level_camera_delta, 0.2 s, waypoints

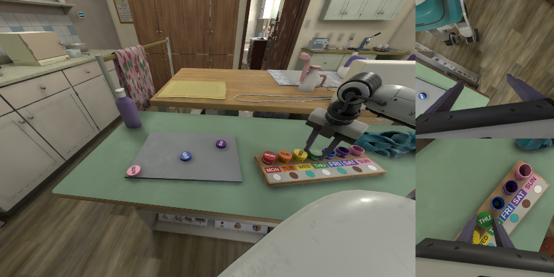R 405 377 367, 15 98 12, 61 0 -79, 44. L -392 181 39, 0 100 0, -85 0 -52, 128. Head -32 40. Camera 1362, 0 64 77, 100 0 0

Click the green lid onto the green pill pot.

R500501499499500500514 L500500500500500500500 E501501
